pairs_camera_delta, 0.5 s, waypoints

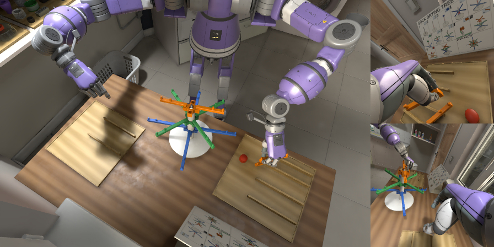R -297 -117 774, 26 43 86, 63 60 -49, 29, tips 15 16 125, 15 77 125, 6 43 74, -10 40 66. L 310 134 822, 2 54 84, -18 -83 53, 7, tips 15 -34 124, 24 -56 126, 7 -57 125, -10 -42 56. Base. Camera 918, -1 -51 -86

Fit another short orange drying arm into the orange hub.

R: position x=+0 y=+0 z=+1 grip=+1 thumb thumb_x=+0 thumb_y=+0 thumb_z=+0 index index_x=+0 index_y=+1 index_z=+0 middle middle_x=+0 middle_y=+1 middle_z=+0 ring ring_x=+0 ring_y=+0 ring_z=+0 | L: position x=-112 y=-68 z=-43 rotation rx=+0.3 ry=+19.6 rz=+33.5 grip=-7 thumb thumb_x=+4 thumb_y=-26 thumb_z=-11 index index_x=-3 index_y=+13 index_z=-5 middle middle_x=-1 middle_y=+13 middle_z=-6 ring ring_x=+0 ring_y=+0 ring_z=+0
